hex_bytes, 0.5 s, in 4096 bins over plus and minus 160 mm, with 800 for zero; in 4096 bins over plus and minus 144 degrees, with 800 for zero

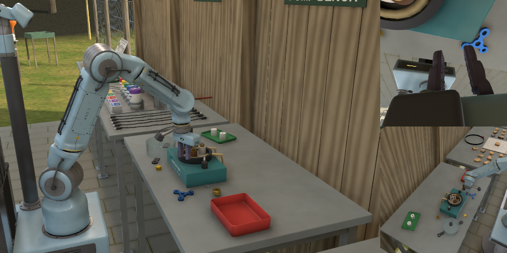R -38 555 1325, 0 100 -1, 70 -1 -71, 26. Base. Camera 671, 0 32 95, 100 1 0

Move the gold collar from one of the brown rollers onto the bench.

B7D68F737804800840A44800800800
